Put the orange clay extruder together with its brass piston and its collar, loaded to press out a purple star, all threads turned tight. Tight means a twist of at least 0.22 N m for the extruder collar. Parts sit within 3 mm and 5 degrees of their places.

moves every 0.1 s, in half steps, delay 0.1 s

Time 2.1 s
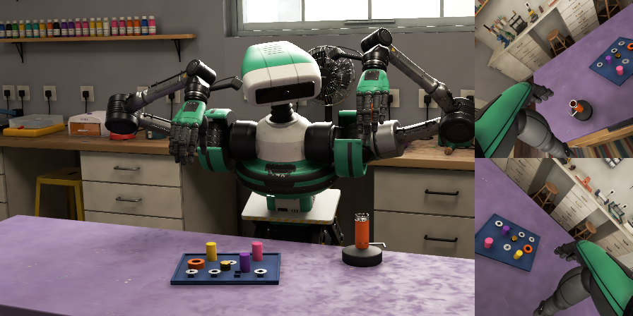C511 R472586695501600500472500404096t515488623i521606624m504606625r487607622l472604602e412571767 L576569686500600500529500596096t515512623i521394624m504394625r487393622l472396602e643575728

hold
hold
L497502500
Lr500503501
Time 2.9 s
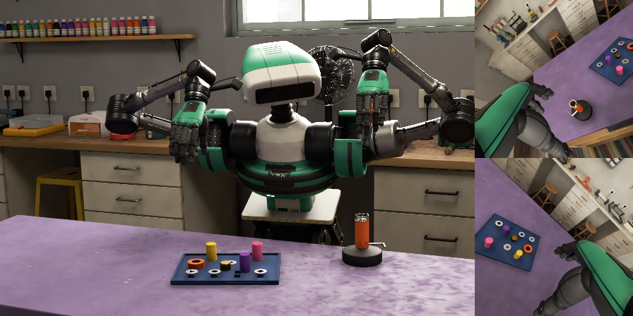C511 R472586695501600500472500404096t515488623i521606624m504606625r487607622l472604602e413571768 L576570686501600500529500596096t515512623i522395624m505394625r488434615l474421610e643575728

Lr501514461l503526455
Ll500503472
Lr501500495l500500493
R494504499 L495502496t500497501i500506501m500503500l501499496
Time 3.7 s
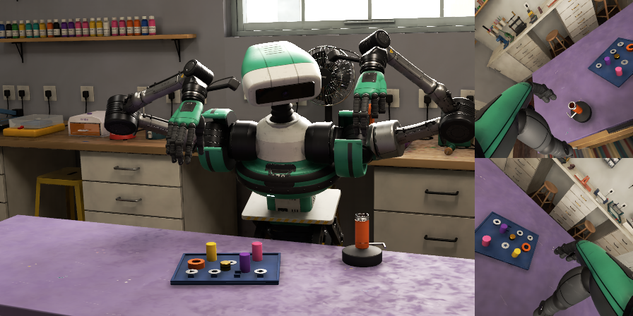C511 R469586697501600500471500404096t515488623i521606624m504606625r487607622l472604602e412572769 L573571685500600500530500595082t515503624i524408626m506404625r490460566l479461560e642575728

R426504530502512499500 L422540469500522500500t500487500i500511500m500512500
R413502537502514499500 L410546463500530500500t500486500i500511500m500512500
R408502540500514500500 L406552461500532500500t500488500i500510500m500512500
R408504540500514500500 L404552460500532500500t500490500i500505500m500510500
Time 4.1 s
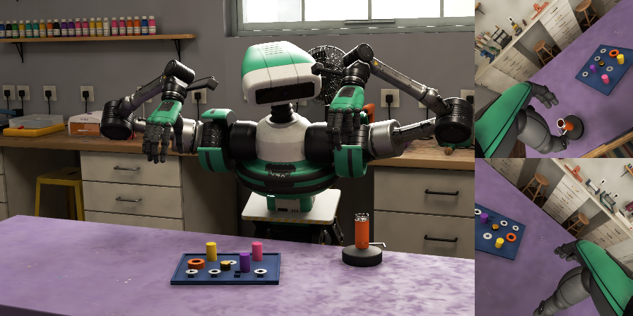C511 R453586704501600499463500407096t515488623i521606624m504606625r487607622l472604602e407577780 L557580678501600500547499589053t515488624i524421626m506418625r491460566l479461560e637574721

R408504540502516499500 L404552460498534501500t500497500i500504500m501505500e476502473
R408504540503516500500 L404552460498534501500t500498500m501503500
R410502539501514502500 L406552461500534503500t500498500i500503500m500502500
R414504538500514500500 L405552459500534503500t501487498i499508499m500507498r500500498l500500498
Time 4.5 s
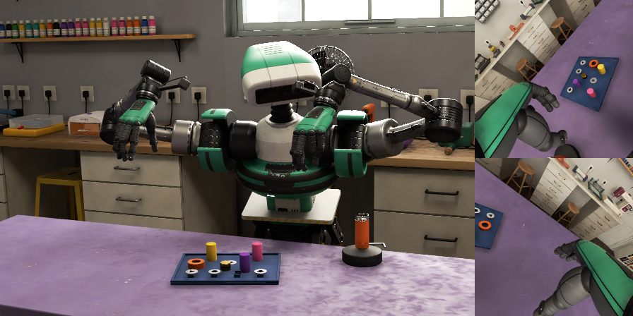C511 R433586713501600500452500412096t515488623i521606624m504606625r487607622l472604602e404584795 L536590670501600500567499574040t515482624i524427626m507426625r491460566l479461560e628572711

R425504533500512500500 L405552459498532501500t500497500i500501500m500502500r499500500l500501500
R440504525500508500500 L405552459498532501500t500501500i500498500m500499500
R457502515 L405552459498532501500l500500501e445516467
R474502508503502500500 L404552457498534501500r500500501e439516469
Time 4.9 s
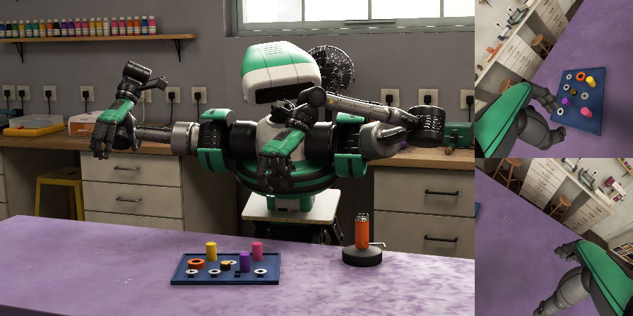C511 R419586720501600499446500416096t515488623i521606624m504606625r487607622l472604602e404589805 L516601662501600500583499555034t515478624i524428625m506428625r490460566l479461559e614575701

L404554457498534501500
R494506499500500500500 L407558458501532502500
L415566462500532503500
L428572467498528501500
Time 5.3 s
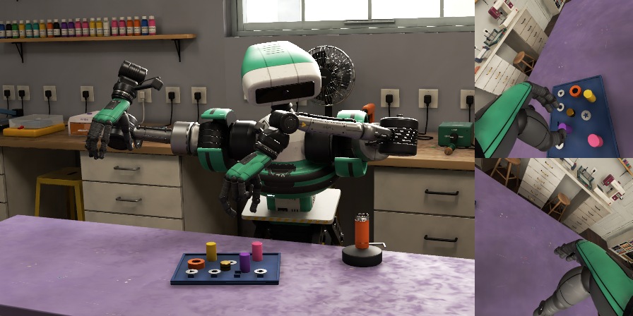C511 R417586721501600499445500416096t515488623i521606624m504606625r487607622l472604602e404589807 L496613654501600501594499533037t515479624i524427626m506427625r490460566l479461560e595579693

R499502498 L452572477498520501500
L474566487498512501500e500526497
L490548492
L497526495
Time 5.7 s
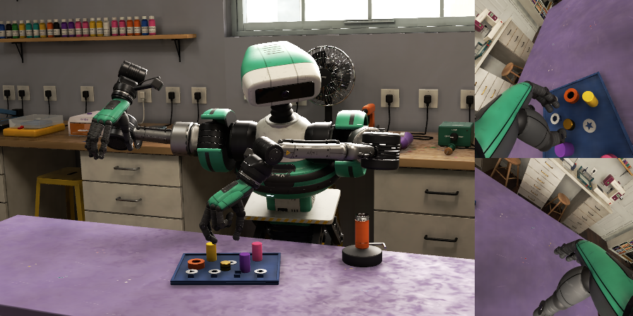C511 R417586721501600499445500416096t515488623i521606624m504606625r487607622l472604602e404589807 L488627650500600500598500520038t515479624i524427626m506427625r490460566l479461560e583587691

L498512497
hold
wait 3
R496504498
R495506496 L494504495
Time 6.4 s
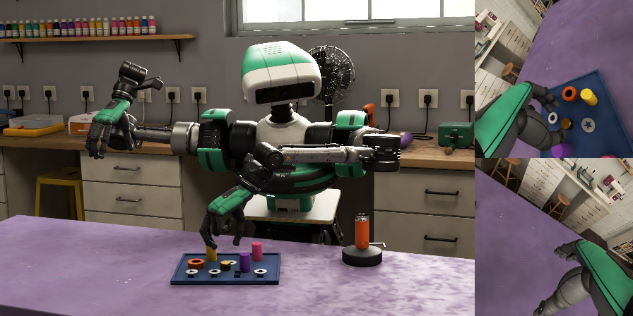C511 R417586721501600499445500416096t515488623i521606624m504606625r487607622l472604602e404589807 L488629650500600500598500520038t515479624i524427626m506427625r490460566l479461560e584589691

R494508495 L494506495
R495506496 L495506496
hold
hold
L498516497
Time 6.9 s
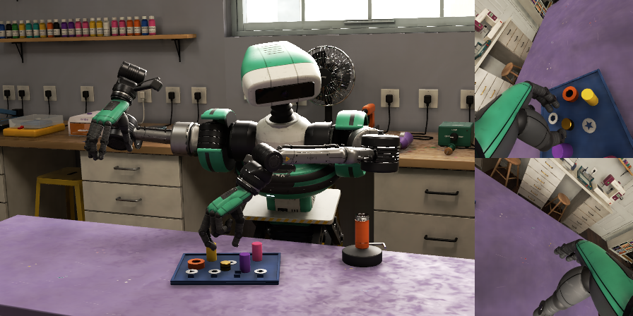C511 R416587721501600499445500416096t515488623i521606624m504606625r487607622l472604602e404589807 L487629650500600500598500520038t515479624i524427626m506427625r490460566l479461560e583589691

L497530495
L498546494
L498550494
L498542497
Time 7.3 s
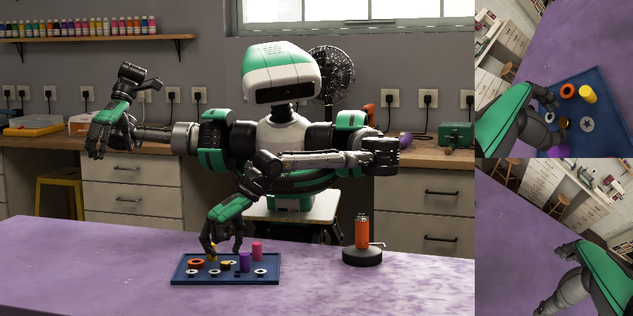C511 R417587721501600499445500416096t515488623i521606624m504606625r487607622l472604602e404589807 L487635649500600500598500520038t515479624i524427626m506427625r490460566l479461560e583592690

L498528497
L498516497
hold
L497504500
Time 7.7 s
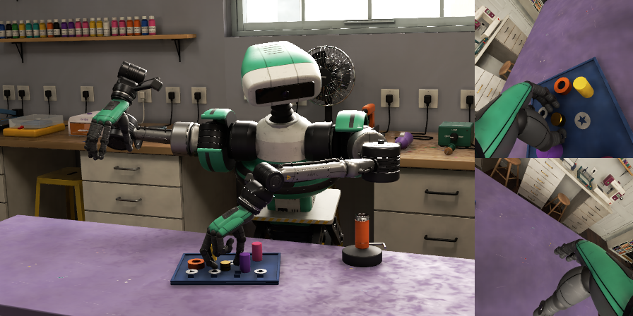C511 R417587721501600499445500416096t515488623i521606624m504606625r487607622l472604602e404589807 L488641649500600500598500520038t515479624i524427626m506427625r490460566l479461560e584595690

hold
Lt500497500i500503500m500502500
Lt500495500i500505500m500504500
Li500505500m500504500
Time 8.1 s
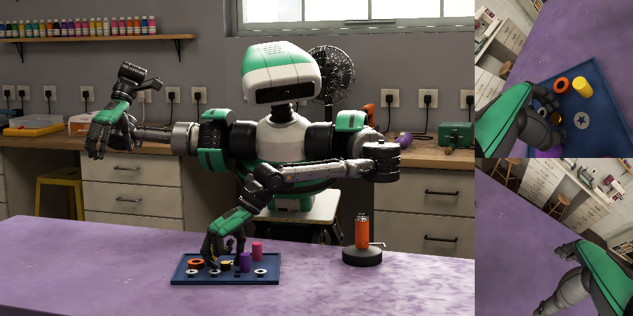C511 R417587721501600499445500416096t515488623i521606624m504606625r487607622l472604602e404589807 L488641649500600500598500520037t515479624i524427626m506427625r490460566l479461560e584595690

Lt500496500i500506500m500504500
Lt500496500i500505500m500504500
Li500506500m500504500
Lt500497500i500506500m500504500
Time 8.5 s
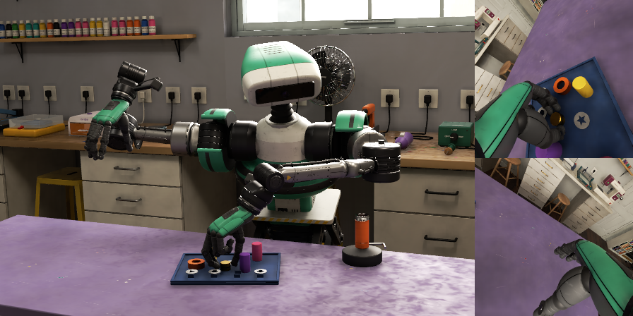C511 R417587721501600499445500416096t515488623i521606624m504606625r487607622l472604602e404589807 L488641649500600500598500520025t515474624i524434626m506433625r490460566l479461560e584595690

Lt500496500i500506500m500505500
Li500504500
Lt500501500i500500499m500502500
Lt500495499i499504499m500502499r500500499
Lt501489497i499506498m500504498r500500497l500500497
